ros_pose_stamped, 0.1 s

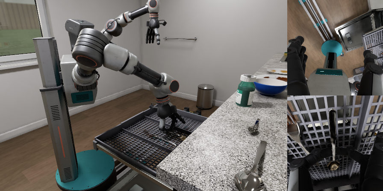R 414 -555 785, 20 -13 -97, 86 50 11, 5, tips 0 -15 128, 23 91 139, 0 8 130, -23 91 139. L 558 -24 1160, 0 0 -100, 0 -100 0, 126, tips 0 76 145, 23 -74 147, 0 -74 147, -23 -74 147. Base. Camera 37 -1227 1244, 32 88 -34, 94 -35 -2
right_pose: {position: {x: 0.4138, y: -0.5550, z: 0.7855}, orientation: {x: 0.502, y: 0.857, z: -0.005, w: 0.119}}
right_gripper: {position: 0.0055}
right_thumb: {thumb_x: 0.0000, thumb_y: -0.0151, thumb_z: 0.1283}
right_index: {index_x: 0.0230, index_y: 0.0908, index_z: 0.1388}
right_middle: {middle_x: 0.0000, middle_y: 0.0081, middle_z: 0.1299}
right_ring: {ring_x: -0.0230, ring_y: 0.0908, ring_z: 0.1388}
left_pose: {position: {x: 0.5582, y: -0.0243, z: 1.1599}, orientation: {x: 1.000, y: 0.000, z: 0.000, w: 0.000}}
left_gripper: {position: 0.1261}
left_thumb: {thumb_x: 0.0000, thumb_y: 0.0757, thumb_z: 0.1449}
left_index: {index_x: 0.0230, index_y: -0.0740, index_z: 0.1466}
left_middle: {middle_x: 0.0000, middle_y: -0.0740, middle_z: 0.1465}
left_ring: {ring_x: -0.0230, ring_y: -0.0741, ring_z: 0.1465}
base: {forward: 0.0000, left: 0.0000, turn_left: 0.000}

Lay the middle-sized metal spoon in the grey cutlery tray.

right_pose: {position: {x: 0.4133, y: -0.5541, z: 0.8095}, orientation: {x: 0.501, y: 0.857, z: -0.005, w: 0.119}}
right_gripper: {position: 0.0240}
right_thumb: {thumb_x: 0.0000, thumb_y: -0.0261, thumb_z: 0.1293}
right_index: {index_x: 0.0230, index_y: 0.0978, index_z: 0.1338}
right_middle: {middle_x: 0.0000, middle_y: 0.0211, middle_z: 0.1309}
right_ring: {ring_x: -0.0230, ring_y: 0.0978, ring_z: 0.1338}
left_pose: {position: {x: 0.5581, y: -0.0241, z: 1.1600}, orientation: {x: 1.000, y: 0.000, z: 0.000, w: 0.000}}
base: {forward: 0.0001, left: 0.0000, turn_left: 0.000}
